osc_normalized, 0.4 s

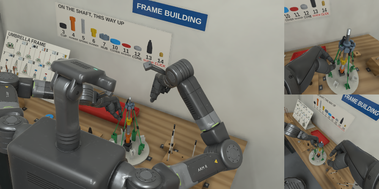R 463 -54 423, -13 27 -95, 91 42 0, 5, tips 15 33 124, 15 61 126, 6 43 74, -10 40 66, -22 39 60. L 549 125 187, 6 -50 -86, -100 -8 -3, 0, tips 15 -37 124, 16 -53 126, 6 -44 65, -10 -42 57, -22 -42 52. Base. Camera -572 -457 1247, 74 32 -59, 44 -90 6

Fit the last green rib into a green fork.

[0.000, 0.000, 0.000, 0.000, 0.000, 0.000, 0.90, 0.000, 0.000, 0.000, 0.000, 0.000, 0.000, 0.000, 0.000, 0.000, 0.000, 0.000, 0.000, 0.000, 0.000, 0.000, 0.000, 0.013, -0.065, 0.000, 0.000, 0.000, 1.00, 0.000, 0.000, 0.000, 0.000, 0.000, 0.000, 0.000, 0.000, 0.000, 0.000, 0.000, 0.000, 0.000, 0.000, 0.000, 0.000, 0.000, 0.000]
